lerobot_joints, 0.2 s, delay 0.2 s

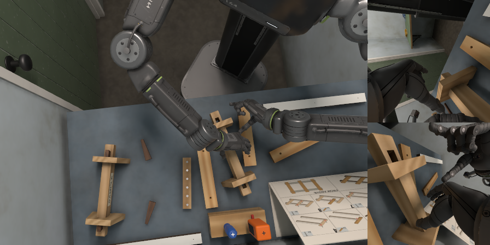R joints 66 8 -98 80 102 -41 -103, 422 157 123, 36 42 -83, -83 55 -8, 58, tips 13 4 105, 18 75 106, 4 75 105, -11 75 102, -23 75 92. L joints 41 70 -81 131 90 -29 -113, 323 107 160, 56 -45 -70, 70 71 10, 59, tips 12 10 103, 13 -86 105, 5 -37 67, -9 -34 57, -18 -32 54. Torso joints 840. Base. Camera 538 37 1062, -13 -7 -99, -50 87 0
{"right_j1.pos": 66.1, "right_j2.pos": 8.3, "right_j3.pos": -98.2, "right_j4.pos": 79.9, "right_j5.pos": 102.4, "right_j6.pos": -40.7, "right_j7.pos": -102.5, "right_grip.pos": 72, "right_thumb_x.pos": 12.9, "right_thumb_y.pos": 4.1, "right_thumb_z.pos": 104.6, "right_index_x.pos": 17.7, "right_index_y.pos": 74.9, "right_index_z.pos": 105.6, "right_middle_x.pos": 3.7, "right_middle_y.pos": 74.8, "right_middle_z.pos": 105.4, "right_ring_x.pos": -10.8, "right_ring_y.pos": 74.8, "right_ring_z.pos": 102.3, "right_little_x.pos": -22.8, "right_little_y.pos": 74.7, "right_little_z.pos": 91.8, "left_j1.pos": 41.0, "left_j2.pos": 69.5, "left_j3.pos": -81.3, "left_j4.pos": 130.8, "left_j5.pos": 90.0, "left_j6.pos": -29.4, "left_j7.pos": -113.3, "left_grip.pos": 74, "left_thumb_x.pos": 12.3, "left_thumb_y.pos": 10.3, "left_thumb_z.pos": 103.3, "left_index_x.pos": 13.0, "left_index_y.pos": -86.3, "left_index_z.pos": 104.7, "left_middle_x.pos": 4.9, "left_middle_y.pos": -36.9, "left_middle_z.pos": 66.7, "left_ring_x.pos": -8.8, "left_ring_y.pos": -33.8, "left_ring_z.pos": 57.4, "left_little_x.pos": -17.9, "left_little_y.pos": -32.1, "left_little_z.pos": 54.0, "t1.pos": 839.9, "forward.pos": 0.0, "left.pos": 0.0, "turn_left.pos": 0.0}

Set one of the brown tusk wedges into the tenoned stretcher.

{"right_j1.pos": 65.2, "right_j2.pos": 12.0, "right_j3.pos": -97.2, "right_j4.pos": 83.3, "right_j5.pos": 102.4, "right_j6.pos": -37.9, "right_j7.pos": -100.7, "right_grip.pos": 72, "right_thumb_x.pos": 12.9, "right_thumb_y.pos": 4.4, "right_thumb_z.pos": 104.6, "right_index_x.pos": 17.7, "right_index_y.pos": 75.1, "right_index_z.pos": 105.6, "right_middle_x.pos": 3.8, "right_middle_y.pos": 75.0, "right_middle_z.pos": 105.4, "right_ring_x.pos": -10.7, "right_ring_y.pos": 74.9, "right_ring_z.pos": 102.2, "right_little_x.pos": -23.3, "right_little_y.pos": 76.8, "right_little_z.pos": 91.0, "left_j1.pos": 41.5, "left_j2.pos": 68.9, "left_j3.pos": -80.9, "left_j4.pos": 131.2, "left_j5.pos": 89.3, "left_j6.pos": -29.2, "left_j7.pos": -108.2, "left_grip.pos": 56, "left_thumb_x.pos": 12.4, "left_thumb_y.pos": -0.6, "left_thumb_z.pos": 104.2, "left_index_x.pos": 12.1, "left_index_y.pos": -74.2, "left_index_z.pos": 105.1, "left_middle_x.pos": 4.8, "left_middle_y.pos": -36.2, "left_middle_z.pos": 63.2, "left_ring_x.pos": -8.8, "left_ring_y.pos": -33.8, "left_ring_z.pos": 56.1, "left_little_x.pos": -18.0, "left_little_y.pos": -33.3, "left_little_z.pos": 50.6, "t1.pos": 839.9, "forward.pos": 0.0, "left.pos": -0.2, "turn_left.pos": 0.0}
